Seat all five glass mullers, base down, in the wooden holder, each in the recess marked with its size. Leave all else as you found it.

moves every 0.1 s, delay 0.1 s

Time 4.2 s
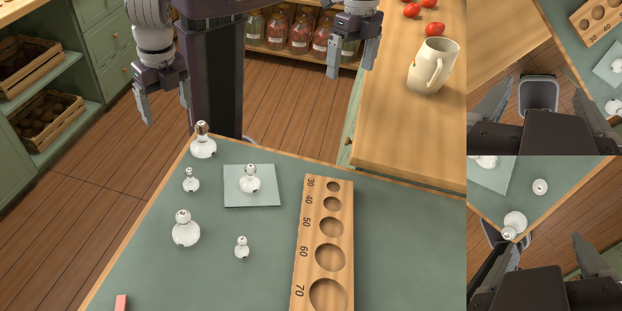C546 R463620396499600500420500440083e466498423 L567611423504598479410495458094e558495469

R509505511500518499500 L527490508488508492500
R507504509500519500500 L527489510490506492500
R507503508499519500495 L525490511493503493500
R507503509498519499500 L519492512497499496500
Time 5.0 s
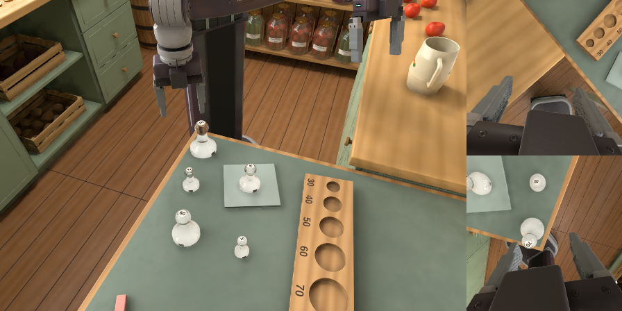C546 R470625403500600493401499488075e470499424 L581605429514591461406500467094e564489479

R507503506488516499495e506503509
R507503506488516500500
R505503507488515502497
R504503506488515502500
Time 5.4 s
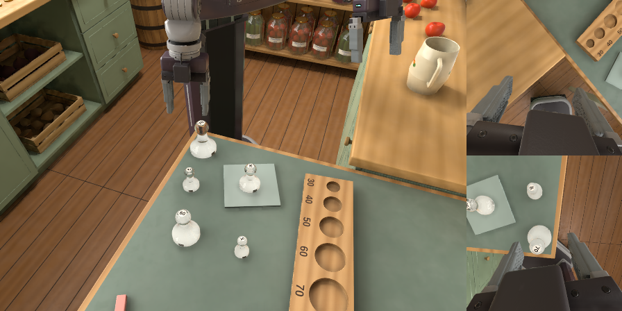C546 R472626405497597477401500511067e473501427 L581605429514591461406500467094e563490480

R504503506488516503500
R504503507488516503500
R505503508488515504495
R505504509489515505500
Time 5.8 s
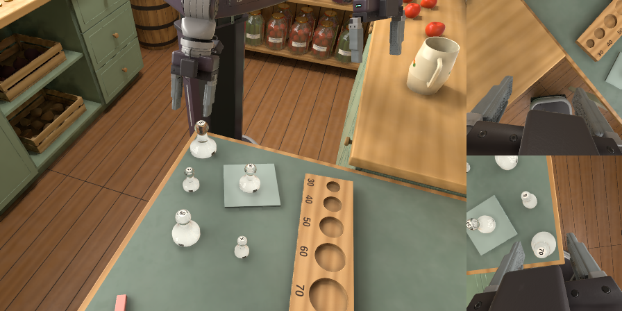C546 R474628407486592463406499534062e482505428 L581605428514591461406500467094e563490480

R505504509489515505500
R505504509488515506500
R506504511489514507500
R507505512490512507500
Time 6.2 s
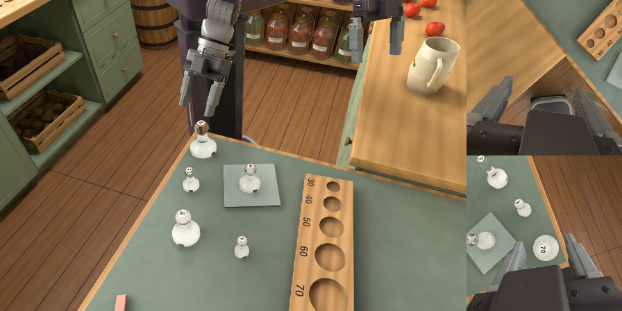C546 R477630411469583453416499554062e498512431 L581605429514591461406500467094e563490480

R507507511492508505497
R507509510496502502497
R505508507499498500500
R502505504 L499499501
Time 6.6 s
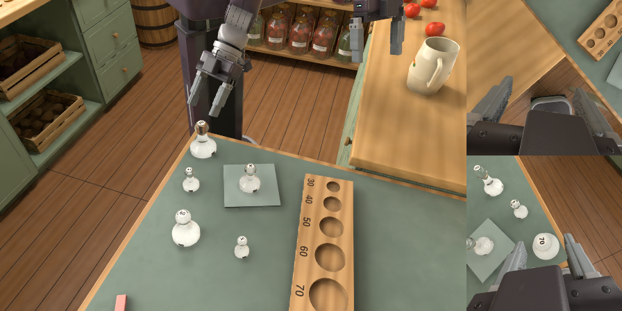C546 R480634415460576449421500561059e513521438 L582605429514591461406500467094e563490480

hold
hold
hold
hold
hold
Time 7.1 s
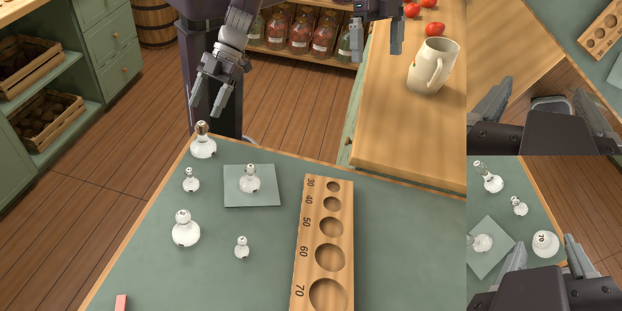C546 R480634415461577449420500560059e514522439 L582605429514591461406500467094e563490480

hold
hold
R499499501 L499499502
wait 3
R498503499500501500500
R497509495
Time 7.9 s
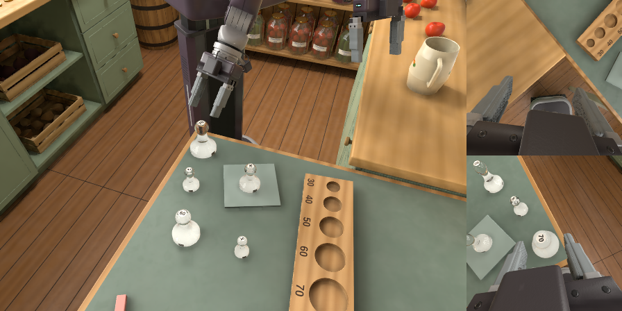C546 R480634415461577449420500560059e514522439 L581605429514591461406500467094e563489480

R496516491
R496520488500499500500
R496520489
R496516492
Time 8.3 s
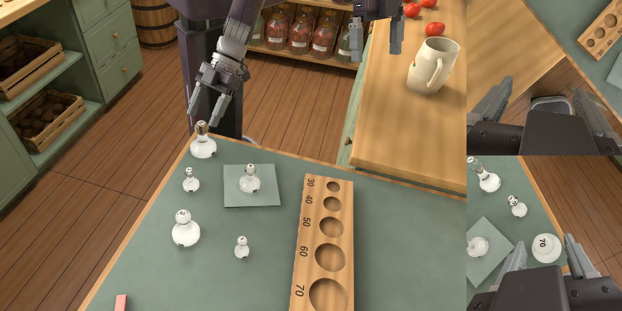C546 R479641412461577449420499560059e512528433 L581605429514591461406500467094e563489480

R497511496
R498506498
R499503499
hold
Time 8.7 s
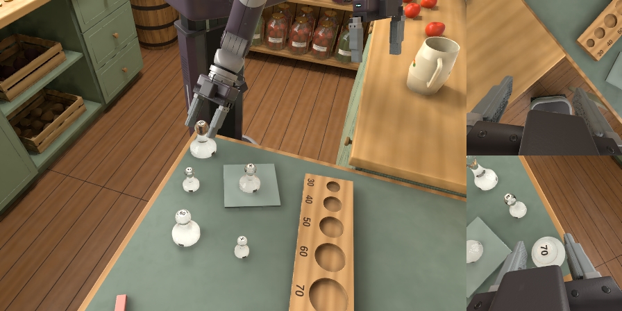C546 R478646409461577449420499560059e510534430 L581605429514591461406500467094e563489480

hold
R499499501500501500460
R499499501500501500460
R500499501500500500460
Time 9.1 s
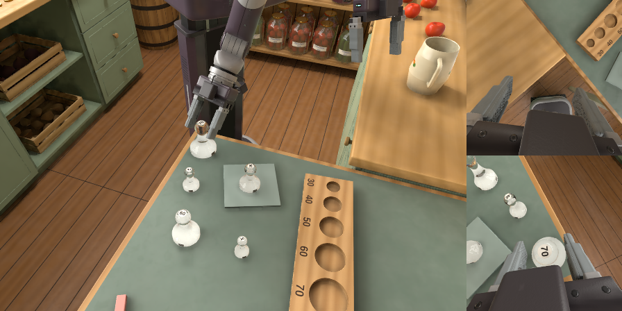C546 R477646409461577449420500560051e510534430 L581605429514591461406500467094e563489480

R500499501500499500490
R500499501500500500490
R500499501500500500490
hold
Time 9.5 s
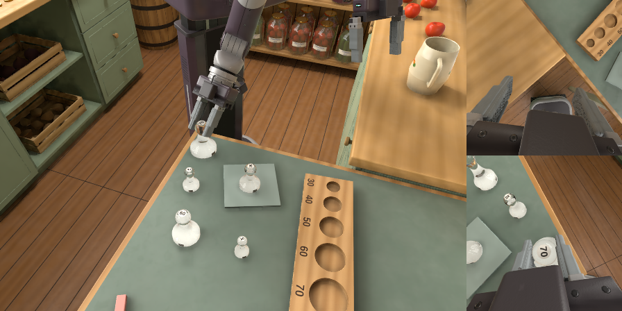C546 R477646409461577449420500560035e510534430 L581605429514591461406500467094e563489480

hold
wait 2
R500491501
R500481499
R501468491500496500500
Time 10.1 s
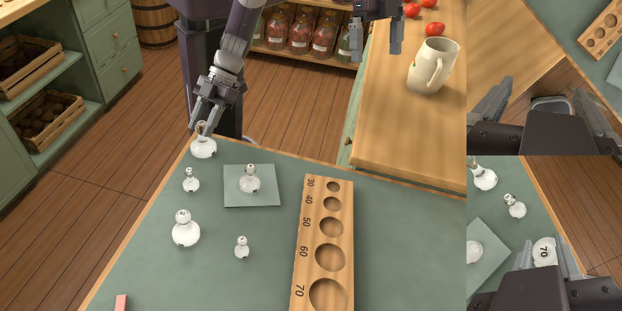C546 R477645409461577449420499560035e510533430 L581605429514591461406500467094e563489480

R502459481500492500500
R504460467499488500500
R505467456499486500500
R507475448499484501500
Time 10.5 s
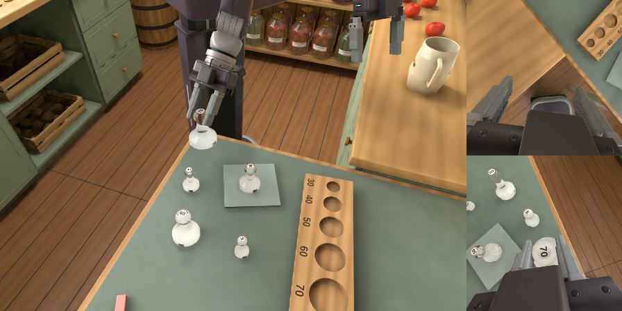C546 R479631401467577446414500551035e502517428 L581605429514591461406500467094e563489480

R509480446499482500500
R510485447499481500500 L500499501
R511488450499480500500
R512491453499480500500
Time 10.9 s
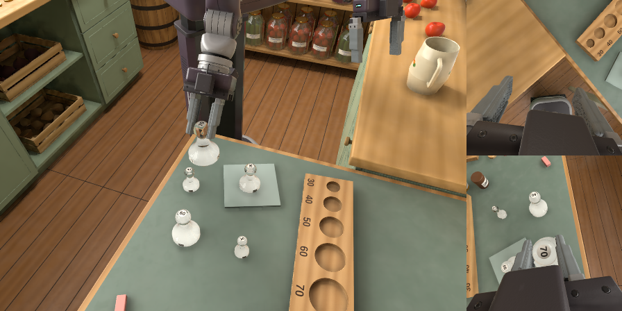C546 R482623379482577439404500528035e490509423 L581605429514591461406500467094e563489480

R513493454500480500500
R515495455500480500500
R516497456499481499500
R519499454499484499500
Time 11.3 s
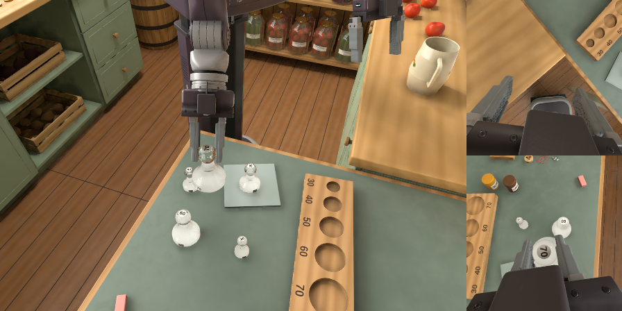C546 R487621359499577437400499500035e483510417 L581605429514591461406500467094e563489480

R521501451500488500500
R525504451500492500500
R529508452499494499500
R534512456499495499500
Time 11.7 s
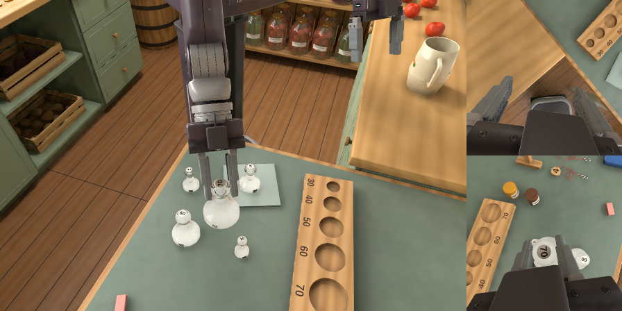C546 R494622338511578438402499482035e482517409 L581605429514591461406500467094e563489480

R538516462499495499500
R542519469499494499500
R543520476499494499500
R539518484499494499500
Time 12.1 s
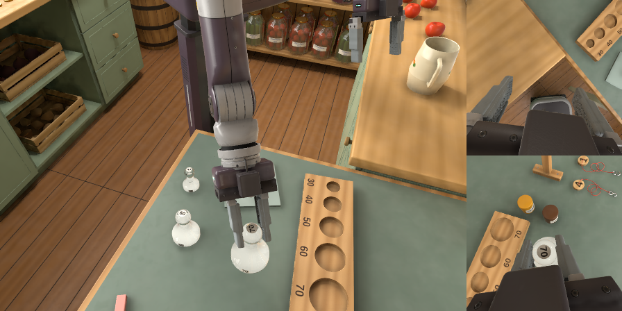C546 R506629322515577438403500476035e488531401 L581605429514591461406500467094e563489480

R533516491499495499500
R524511496
R517507499500498500500
R510502501
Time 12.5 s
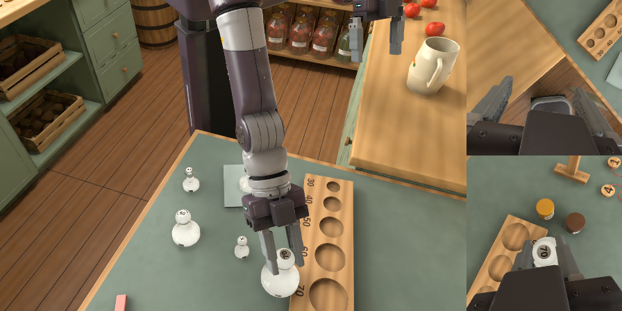C546 R521637315520577439405500468035e494544398 L581605429514591461406500467094e563489480

hold
hold
hold
hold
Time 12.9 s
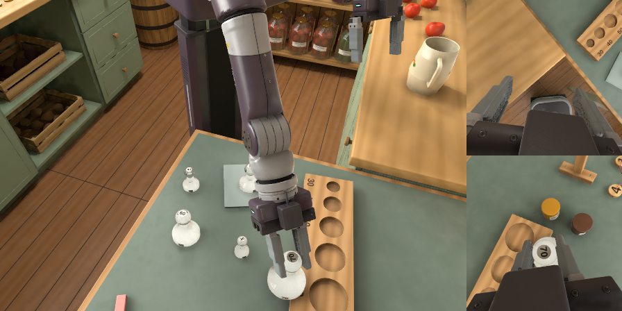C546 R523638315521577440406500467035e495546398 L581605429514591461406500467094e563489480

hold
hold
R501497502
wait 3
R505497499499499500500
R511496497
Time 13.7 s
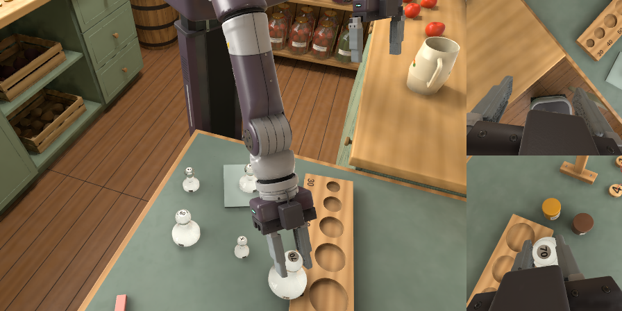C546 R524638315521577440406500467035e495546398 L581605429514591461406500467094e563489480

R521495494500497500500e510507495
R528495492500496500500
R530496492500496500500
R529496493499496499500
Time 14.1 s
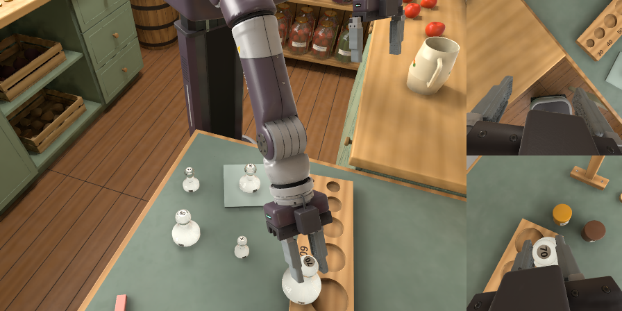C546 R531638312523577441407500464035e499549397 L581605429514591461406500467094e563489480

R523497494499497499500
R518499496499497500500
R511501498
R505502500
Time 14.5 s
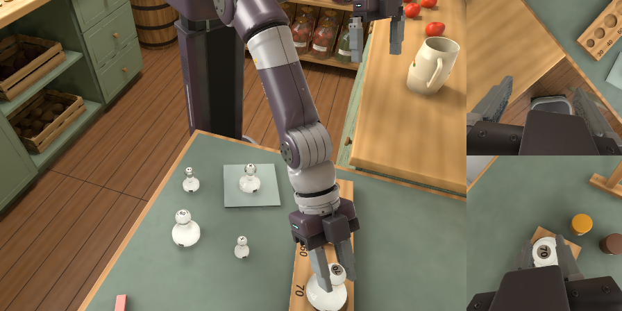C546 R541638309526577442409500459035e503557398 L581605429514591461406500467094e563489480

R502501501
hold
hold
hold
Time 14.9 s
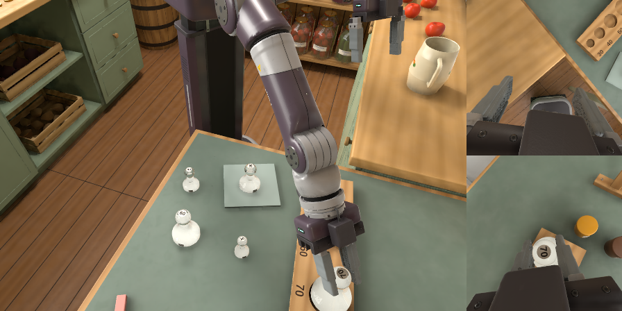C546 R543639308526577442409499459035e503560398 L581605429514591461406500467094e563489480

hold
hold
R499497502
hold
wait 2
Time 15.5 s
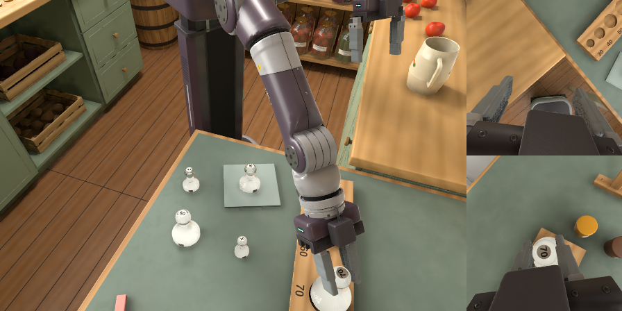C546 R543639308526577441409499459035e503560398 L581605429514591461406500467094e563489480

R499499502
R499501502
R499502502
R500502502
R500502502
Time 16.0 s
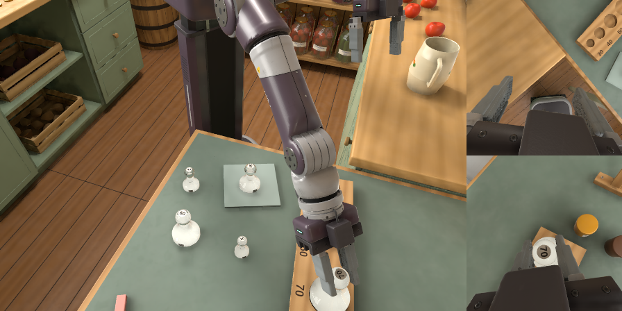C546 R543640308526577442409499459035e503561398 L581605429514591461406500467094e563489480

R500503502
R499503502
R499502502
R499502502
